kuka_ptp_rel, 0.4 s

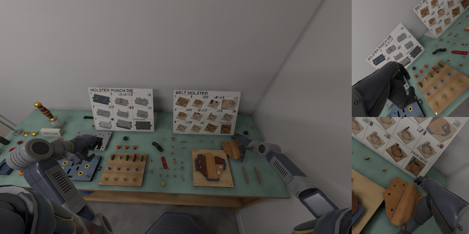R joints 72 47 -95 65 62 -33 -6, 525 -350 28, -1 13 -99, 100 6 0, 96, tips 15 -31 111, 21 124 112, 4 125 113, -12 126 110, -29 121 88. L joints 67 12 -20 118 36 -103 -40, 363 368 229, 0 0 -100, -98 19 0, 11, tips 17 -29 106, 17 -65 108, 6 -44 74, -10 -40 66, -22 -39 59. Torso joints 728. Base. Head 3 48. Camera 112 4 768, 67 3 -74, 5 -100 0

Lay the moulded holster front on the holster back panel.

R: PTP_REL {A1 -0.37, A2 -0.45, A3 0.06, A4 -0.95, A5 0.31, A6 0.61, A7 -0.73}
R: SET_thumb({thumb_x -0.1, thumb_y 1.7, thumb_z 1.3})
R: SET_index({index_x -0.3, index_y -2.8, index_z 1.6})
R: SET_middle({middle_x 0.0, middle_y -2.1, middle_z 1.5})
R: SET_ring({ring_x 0.0, ring_y -2.6, ring_z 2.0})
R: SET_little({little_x 0.0, little_y -2.4, little_z 2.2})
L: GRIP(10.9)
